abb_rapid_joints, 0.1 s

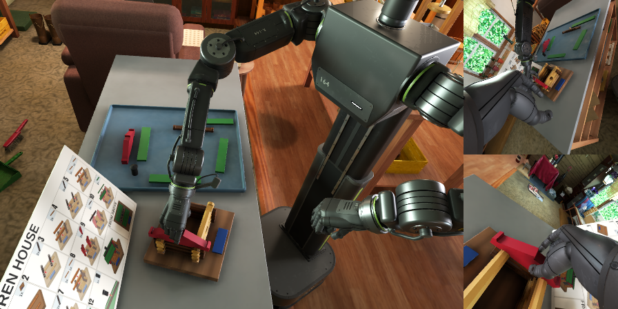R joints 79 11 -116 61 82 -22 17, 619 20 127, 2 1 -100, 72 70 2, 17, tips 12 19 105, 13 60 105, 6 36 62, -8 34 55, -18 33 50. L joints 112 84 -116 126 105 -51 -31, 408 256 326, 4 1 -100, -42 91 -1, 17, tips 12 -18 104, 12 -60 105, 6 -36 62, -8 -34 55, -18 -33 50. Torso joints 917. Base. Camera 793 385 861, -44 -53 -72, -83 55 11
T_ROB_R: MoveAbsJ [78.8,11.1,-115.8,60.8,81.6,-22.4,16.8], vmax, fine, tool0;
T_ROB_R: g_MoveTo 16.9;
T_ROB_R: Set_thumb [12.3,18.7,104.5];
T_ROB_R: Set_index [12.8,59.9,105.0];
T_ROB_R: Set_middle [5.6,36.5,61.9];
T_ROB_R: Set_ring [-8.2,33.5,55.3];
T_ROB_R: Set_little [-18.0,32.8,50.1];
T_ROB_L: MoveAbsJ [112.1,84.0,-115.9,126.0,105.5,-51.1,-30.9], vmax, fine, tool0;
T_ROB_L: g_MoveTo 17.3;
T_ROB_L: Set_thumb [12.4,-18.5,104.0];
T_ROB_L: Set_index [12.3,-60.4,105.4];
T_ROB_L: Set_middle [5.6,-36.3,62.3];
T_ROB_L: Set_ring [-8.5,-34.2,55.2];
T_ROB_L: Set_little [-18.1,-32.9,50.1];
Set_torso [917.3];
Set_base [0.0,0.0,0.0];

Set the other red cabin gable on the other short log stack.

T_ROB_R: MoveAbsJ [81.9,13.9,-116.1,65.7,78.7,-24.0,22.0], vmax, fine, tool0;
T_ROB_R: Set_thumb [12.2,18.8,104.5];
T_ROB_R: Set_index [12.7,59.7,105.0];
T_ROB_R: Set_middle [5.6,36.5,62.0];
T_ROB_R: Set_little [-17.8,32.9,50.2];
T_ROB_L: MoveAbsJ [112.1,84.0,-115.9,126.0,105.4,-51.1,-30.9], vmax, fine, tool0;
T_ROB_L: g_MoveTo 17.1;
T_ROB_L: Set_thumb [12.2,-18.3,104.0];
T_ROB_L: Set_index [12.1,-60.5,105.4];
T_ROB_L: Set_middle [5.6,-36.4,61.7];
T_ROB_L: Set_ring [-8.5,-34.2,54.7];
T_ROB_L: Set_little [-17.6,-32.9,50.0];
Set_base [-0.1,0.2,0.0];
